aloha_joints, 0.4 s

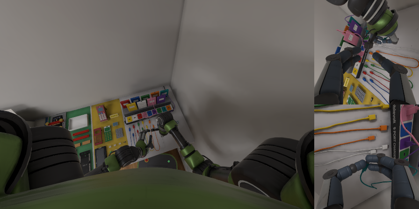R joints -35 -8 99 12 -107 20, 357 -6 66, 32 19 -93, 91 21 35, 0, tips 0 -9 129, 12 6 129, -12 10 131. L joints -54 -48 133 5 -51 60, 274 67 202, 82 -25 -51, -56 -46 -68, 26, tips 0 22 146, 12 -21 147, -12 -21 147. Torso joints 816. Base. Head 3 62. Camera 95 4 953, 47 2 -88, 5 -100 0
[-0.936, -0.846, 2.329, 0.094, -0.893, 1.039, 0.21, 0.000, 0.022, 0.146, 0.012, -0.021, 0.147, -0.012, -0.021, 0.147, -0.606, -0.137, 1.724, 0.213, -1.865, 0.355, 0.00, 0.000, -0.009, 0.129, 0.012, 0.006, 0.129, -0.012, 0.010, 0.131, 0.816, 0.000, 0.000, 0.000, 0.049, 1.080]

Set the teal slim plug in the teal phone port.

[-0.937, -0.846, 2.330, 0.093, -0.894, 1.039, 0.21, 0.000, 0.023, 0.146, 0.012, -0.021, 0.147, -0.012, -0.022, 0.147, -0.557, -0.132, 1.760, 0.419, -1.851, 0.686, 0.00, 0.000, -0.006, 0.127, 0.012, 0.006, 0.129, -0.012, 0.007, 0.129, 0.816, 0.000, 0.000, 0.000, 0.048, 1.079]
